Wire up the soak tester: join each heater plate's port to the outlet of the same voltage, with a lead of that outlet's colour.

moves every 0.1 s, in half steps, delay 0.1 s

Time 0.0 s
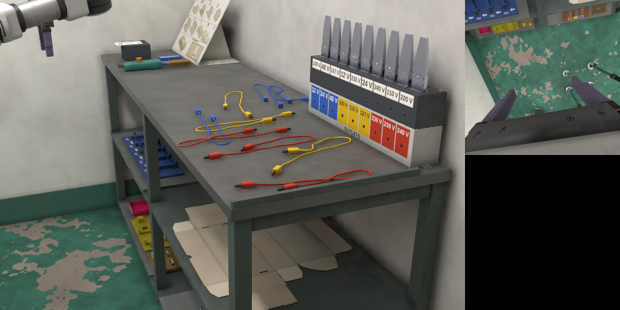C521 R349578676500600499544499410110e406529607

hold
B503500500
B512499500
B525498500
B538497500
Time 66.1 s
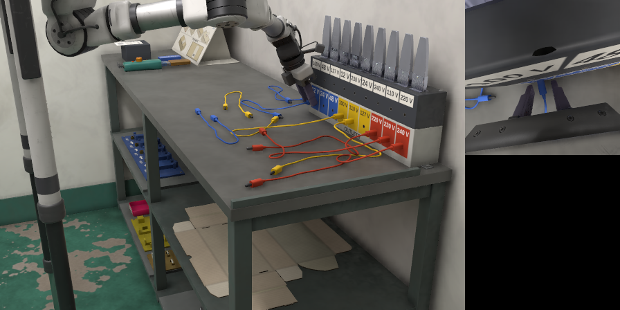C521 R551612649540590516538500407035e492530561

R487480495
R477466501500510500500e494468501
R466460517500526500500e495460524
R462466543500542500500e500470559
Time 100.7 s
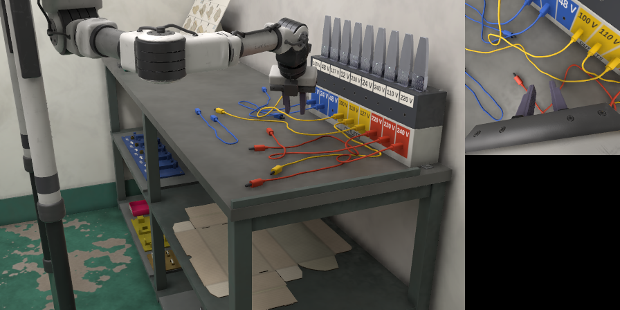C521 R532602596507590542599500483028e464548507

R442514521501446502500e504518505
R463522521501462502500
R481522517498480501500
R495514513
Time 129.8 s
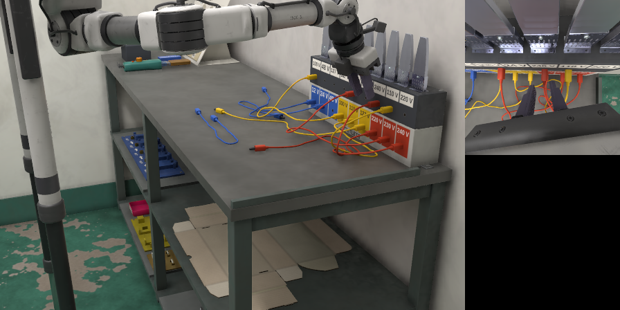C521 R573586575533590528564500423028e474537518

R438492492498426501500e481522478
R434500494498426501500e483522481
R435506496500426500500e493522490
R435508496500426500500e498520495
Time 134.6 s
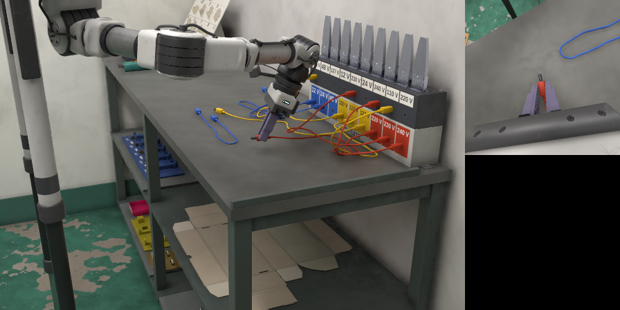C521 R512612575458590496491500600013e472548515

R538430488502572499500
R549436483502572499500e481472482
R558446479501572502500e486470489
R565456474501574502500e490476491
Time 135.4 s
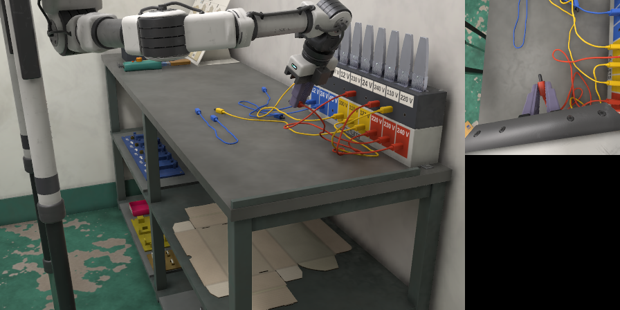C521 R535589567476590535583500556013e466538509

R574480470500572500500e495484498
R576484469500574500500e498486501
R576488469499574498500e498486501
R576494469499572498500e502484505
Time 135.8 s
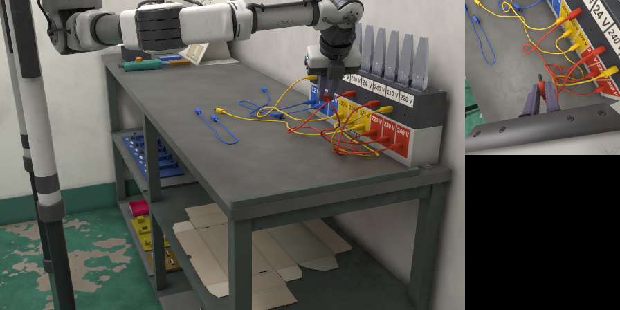C521 R551584560497590543600501504013e465535509

R576500469502572499500e506486508
R577504471502574499500e509490511
R576512473499574498500e514488516
R571520478499572498500e518486521
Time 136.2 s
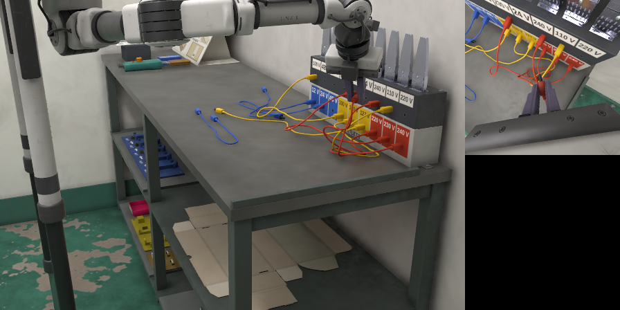C521 R567583553520590538587501451013e467532511

R560530487500570500500
R547534497500564500500
R532536503500550500500
R521532508500534500500
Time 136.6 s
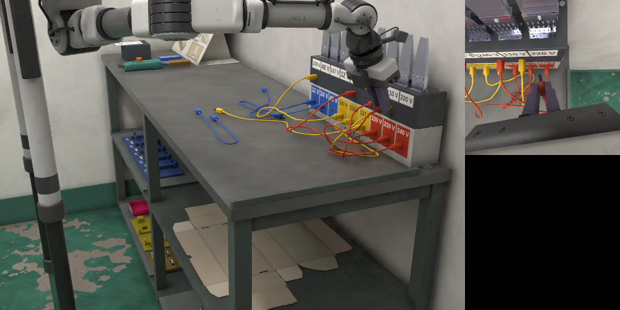C521 R580589550536590523552501415013e471530516

R519520509500518500500e515498520
R519508509
R513502505
R509500505
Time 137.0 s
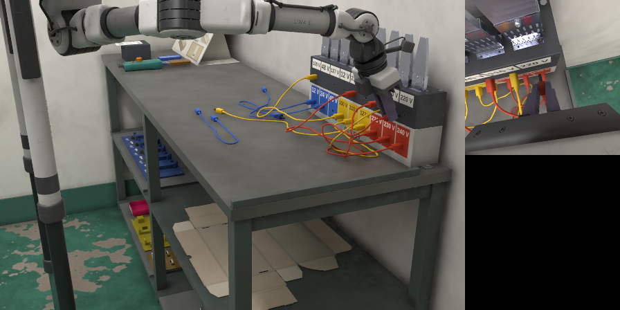C521 R585593551540590517537501407013e474530520

hold
hold
hold
R503500501499500498500
R507498501
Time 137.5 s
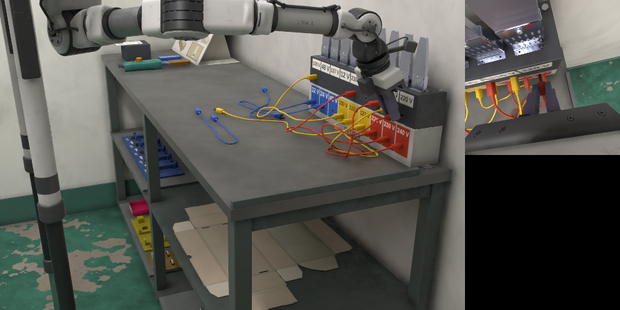C521 R586593552539590517538501407013e475531521

R511498504
R513500505
R516500506
R518500507
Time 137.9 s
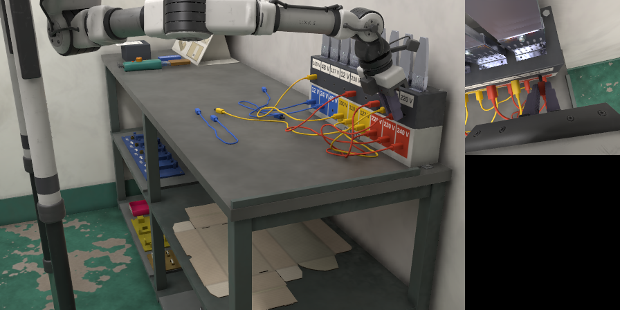C521 R588593553540590517538500407013e477531523

R522500510
R522500510
R526500510
R529500511
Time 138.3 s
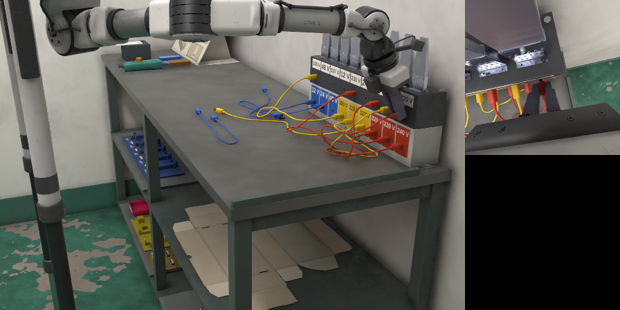C521 R590593553538591516538501407013e479533526

hold
hold
R511500504
R500500500
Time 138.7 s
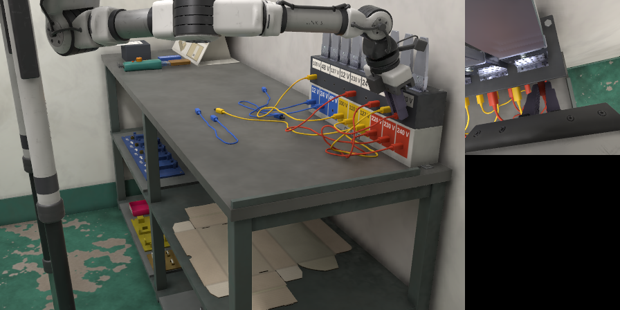C521 R591593554537591516538501407013e480534528

R497500499
R497500499
hold
hold
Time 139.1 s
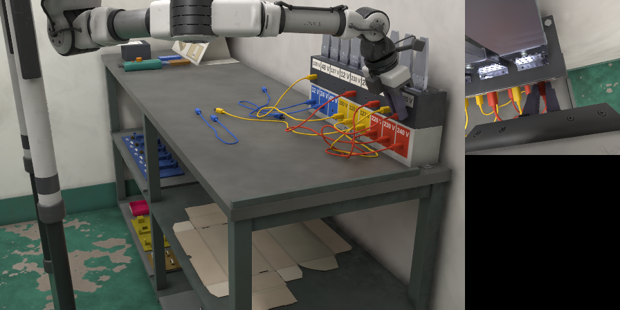C521 R591593554540590516537500407013e479533526

R497500499500500500515
hold
hold
hold
hold
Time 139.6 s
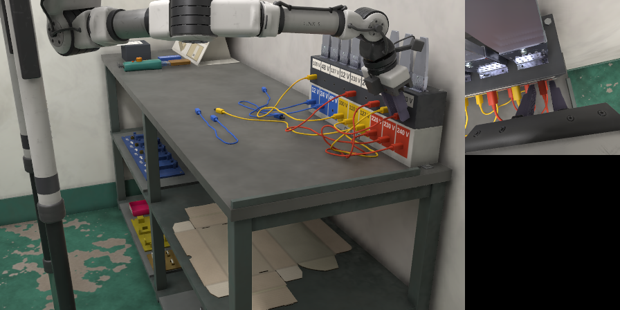C521 R590593554540590516537500407028e479533525

hold
R495488498e491484495
R482468495e485472485
R461454502500496500500e467460469
R435456520500486500500e454458455
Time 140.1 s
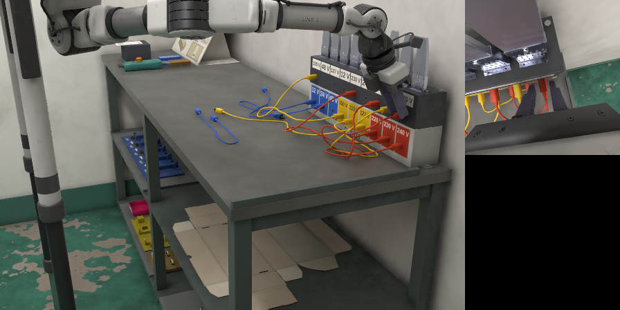C521 R589590553540590516537500407028e477530524

R416468541500474500500e448462451
R406488561500466500500e451478454
R402504571501460502500e459490461
R400510576501456502500e466498467
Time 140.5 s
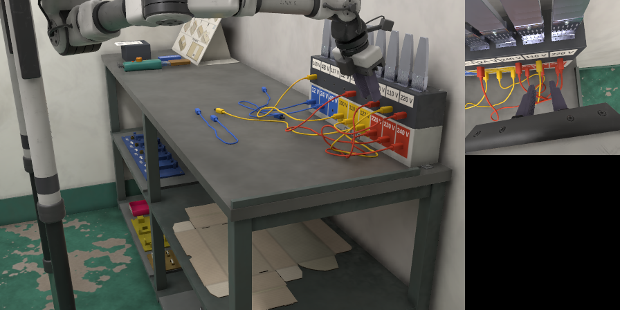C521 R572584561538590523552500415028e466522514

R400512576501452502500e470504472
R400512576501452502500e477508477
R402514576499452503500e484512483
R402514576498452501500e490514487
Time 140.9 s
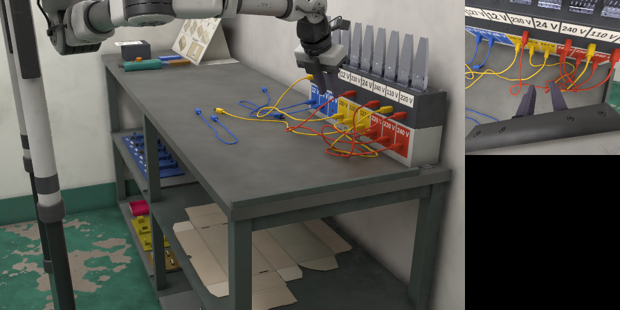C521 R551586577528590534577500437028e460522508

R402516576500452500500e493514490
R404518575501452502500e499516494
R404520575501452502500e510520502
R404522575501454502500e514518507
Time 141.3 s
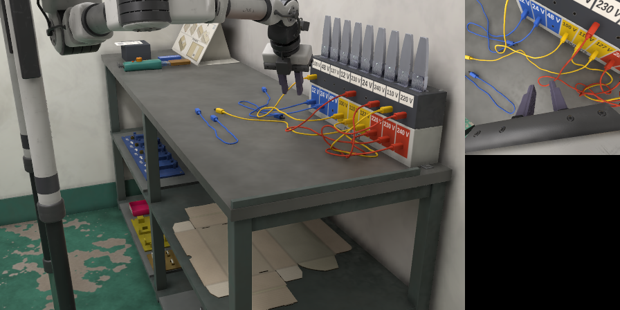C521 R530589593514590541594500467028e458525506

R403522573501454502500e517516510
R403524573498454501500e528518518
R404524575498454501500e536518528
R406526574501454502500e539516533
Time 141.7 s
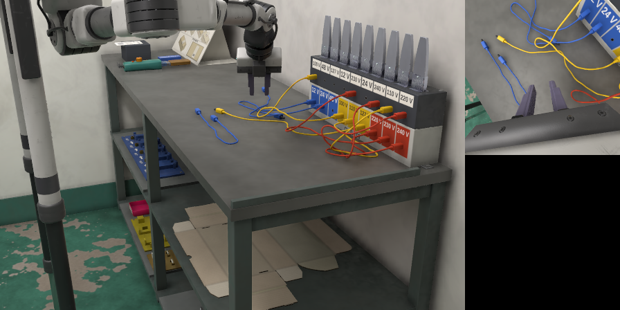C521 R509593609499590543600500501028e462528508

R409528571501458502500e540514537
R414528568500466500500e543514542
R429532557500474500500e539518540
R454540540500480500500e532522532
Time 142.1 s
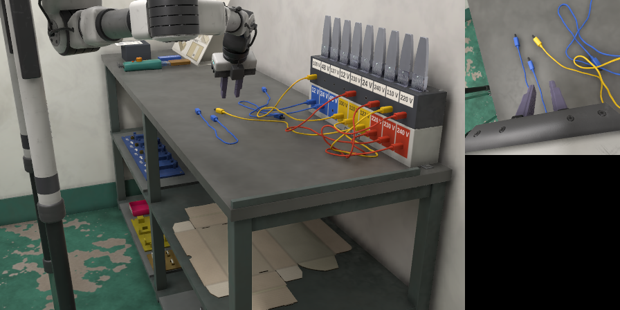C521 R489599625486591540595501532028e471531516

R476536526500488500500e523518527
R490524517e514510516
R496512511e507502512
hold
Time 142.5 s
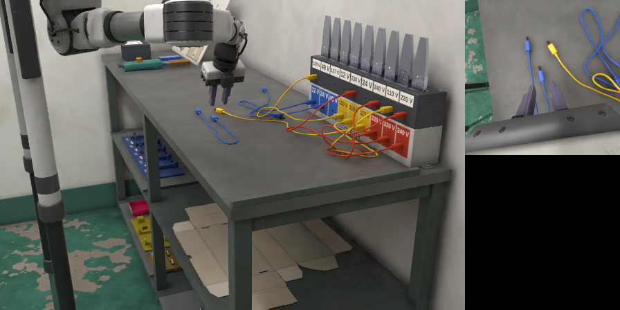C521 R482606632482591538591500541028e476535522

hold
hold
hold
R496526511500498500496
R492552521500496500500
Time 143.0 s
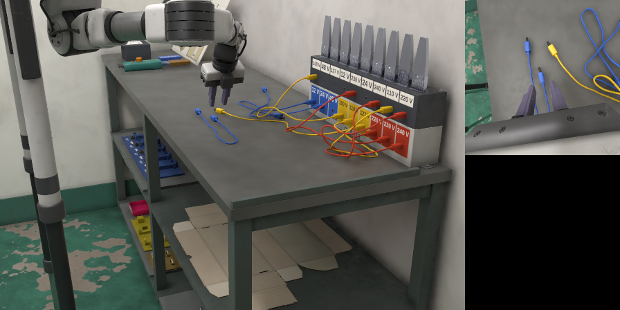C521 R482607632482591539591500541028e477534522

R489558525501496502500
R490550522e518526527
R493534514e512512517
R498518505
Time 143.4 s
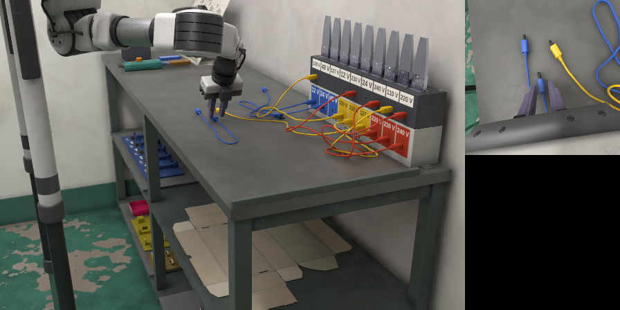C521 R480618637480590538590501543024e481541528

hold
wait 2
R500504500500500500476
hold
hold
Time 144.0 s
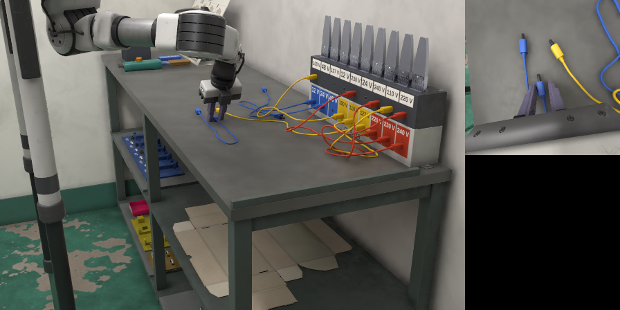C521 R480620638481590539590501543024e481542528

hold
R501504502
hold
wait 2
R501480497
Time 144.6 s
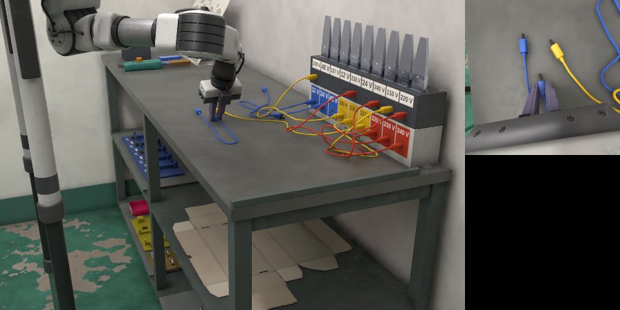C521 R480620637481590538590501543013e481542528

R504452494500502500500
R507422490500514500500e483452481
R514404487500530500500e474432474
R538402481500546500500e466432467
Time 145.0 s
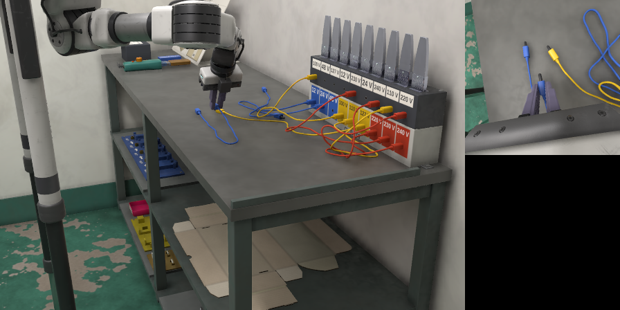C521 R481608636484590540593501536013e479536526

R561410480500556500500e465434474
R586424478500562500500e469438483
R601442477500564500500e477450493
R610456478502564499500e490478498
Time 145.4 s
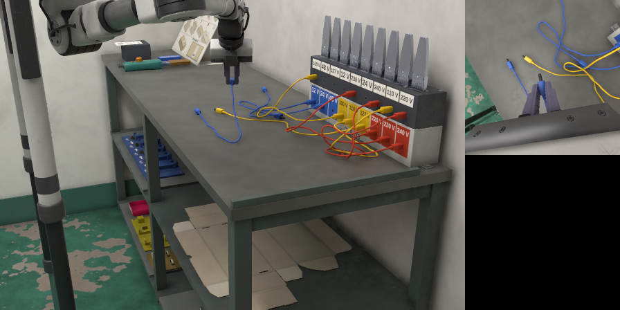C521 R496590631502591542600501494013e472522521

R615466478502566499500e500492504
R617478477502566499500
R616490475499564498500e517496523
R617506477499564498500e527516527
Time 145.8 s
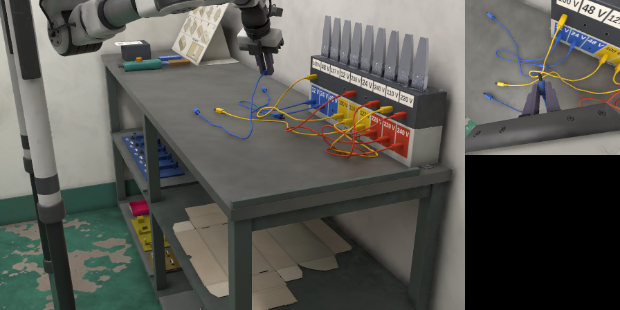C521 R521583626521590537585501448013e472518522

R615524478500564500500e532514538
R605550485500560500500e533512545
R590570491499554498500e538522551
R566590497499542498500e534536544
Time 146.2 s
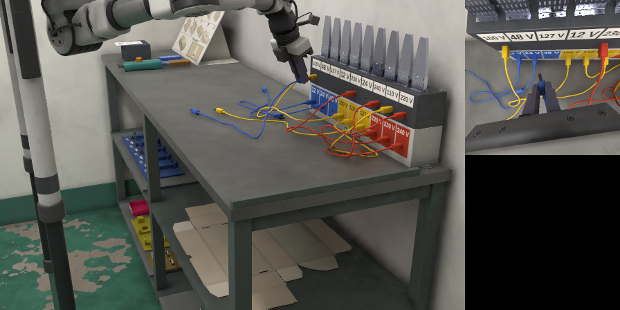C521 R544591622535591523553501415013e478520529

R545598502499528498500e531548537
R524586505499514498500e522542525
R513566505500504500500
R514538507
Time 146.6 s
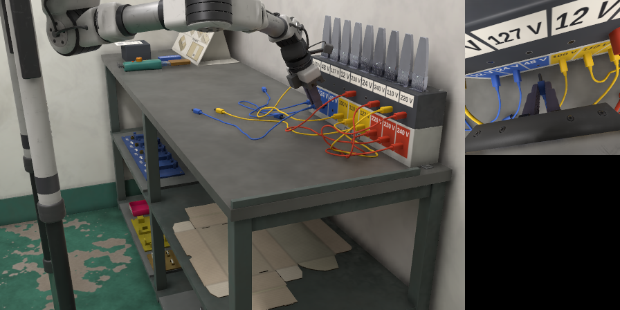C521 R553609622540590516537500407013e485529538

R517514510
R514504507
R508500503
R503500501
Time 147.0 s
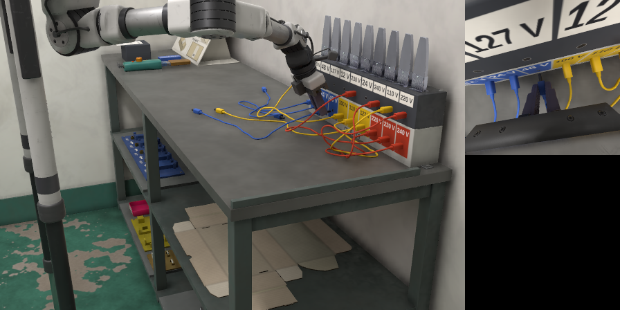C521 R556612624539591516537501407013e487533540

hold
hold
R503500503
R508498503499500498500
R511498504
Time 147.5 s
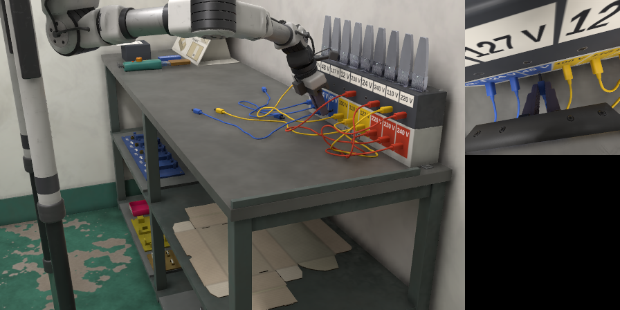C521 R557612624539590516537500407013e487533541

R513500505
R516500506
R517500508
R521500508
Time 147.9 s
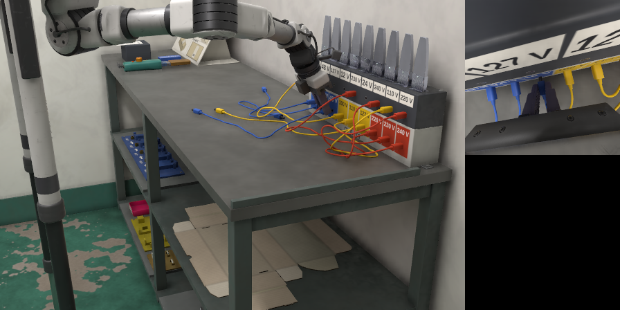C521 R559612625539591516537500407013e488534543

R522500510e507504516
R526500510e504500514
R526502510
R524502509
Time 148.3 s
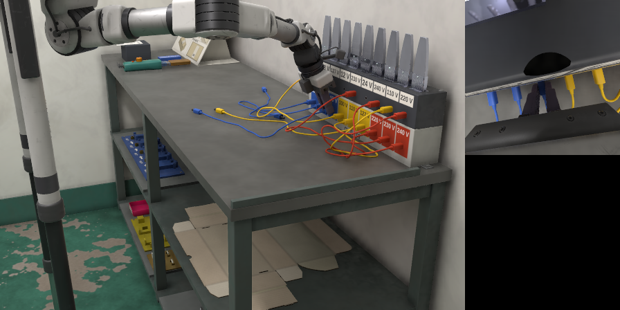C521 R561612626538591515537500407013e489534545

hold
hold
R511502504
R500502500
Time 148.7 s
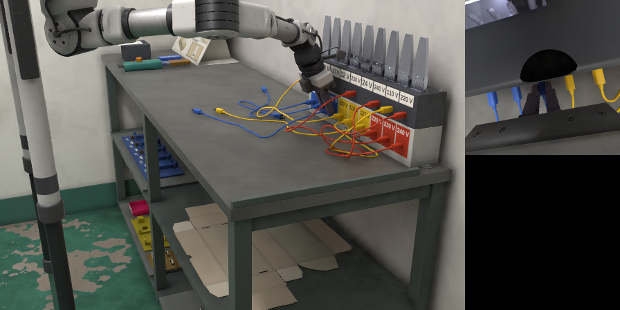C521 R561612626537592515537500407013e489535546

R497502499
hold
hold
R498500501502500499515
hold
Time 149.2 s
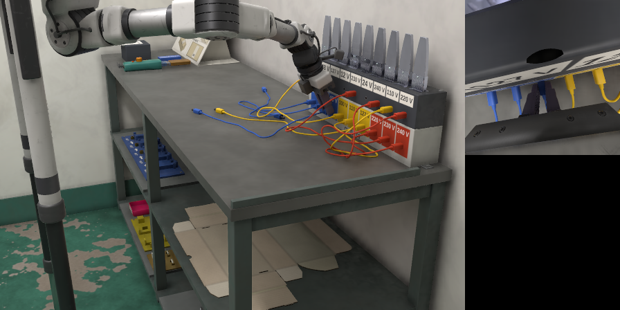C521 R561612626540590516537500407013e488534544

R497500499
hold
R500496500
R496476500
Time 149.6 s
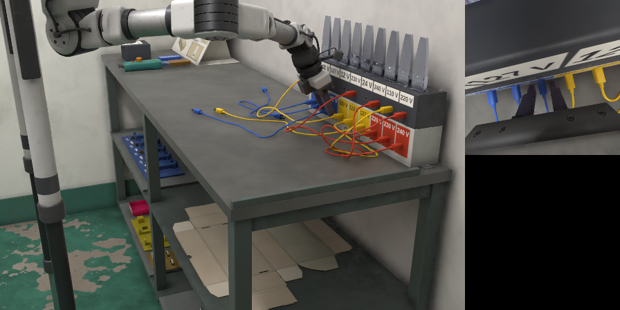C521 R561612625540590517537500407028e488535543

R490452498500498500500e492466492
R484424498498490501500
R477406503498482501500
R466404528500474500500e484456488
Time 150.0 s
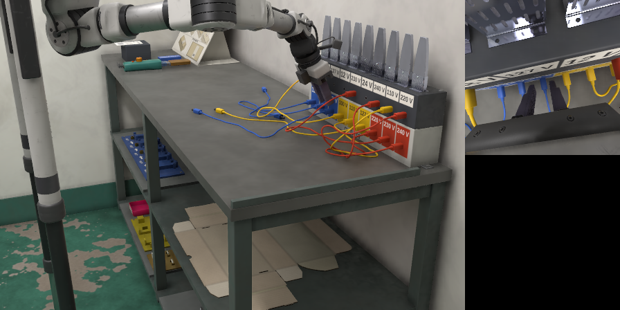C521 R559602625540590517540500408028e486529542

R458412553501468502500e492460508
R455432581501462502500
R454456599500458500500
R453480608498456501500e522510556
